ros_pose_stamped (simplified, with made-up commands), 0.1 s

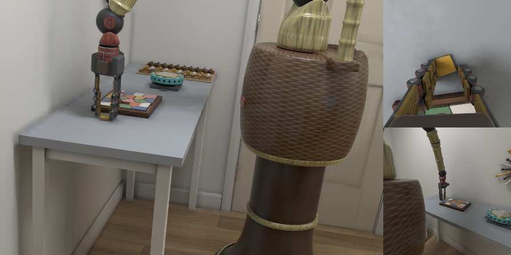R 644 12 27, 0 0 -100, 93 -36 0, 41. Base. Camera 601 1467 457, -15 -94 -30, -99 13 10
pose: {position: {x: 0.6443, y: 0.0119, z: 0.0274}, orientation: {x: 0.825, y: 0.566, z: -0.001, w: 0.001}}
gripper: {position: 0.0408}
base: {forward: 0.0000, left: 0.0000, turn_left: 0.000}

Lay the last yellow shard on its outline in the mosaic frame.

pose: {position: {x: 0.6442, y: 0.0120, z: 0.0275}, orientation: {x: 0.825, y: 0.566, z: -0.001, w: 0.001}}
gripper: {position: 0.0347}
base: {forward: 0.0000, left: 0.0002, turn_left: 0.000}
